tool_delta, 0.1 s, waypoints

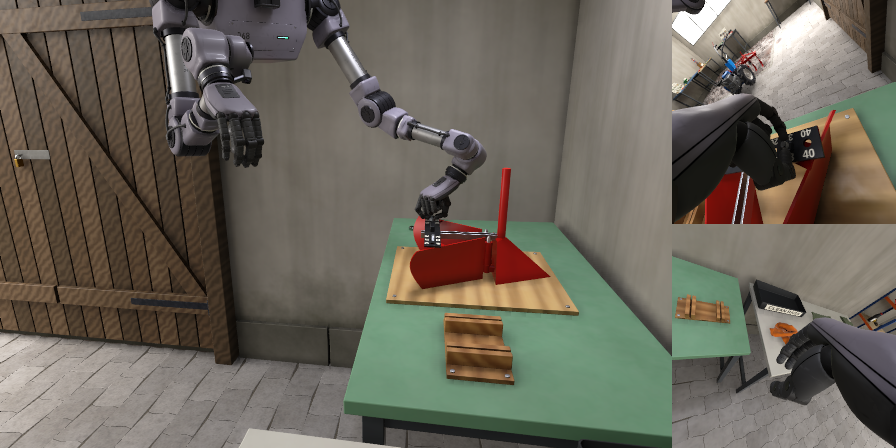R -173 121 839, 0 100 0, 62 0 -78, 27, tips 15 26 125, 22 68 126, 5 68 125, -13 68 121, -33 69 109. L 277 389 1293, 0 100 0, 99 0 14, 5, tips 16 -32 108, 22 -59 110, 5 -44 63, -12 -42 56, -28 -39 52. Base. Camera 516, -1 29 96, 100 3 0

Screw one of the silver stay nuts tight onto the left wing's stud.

R499499499500500501501t500501500i500501500m500499500r500500500l500500500 L500499500500501502495t501492497i499509495m500500500r500501500l500499499 B500500500
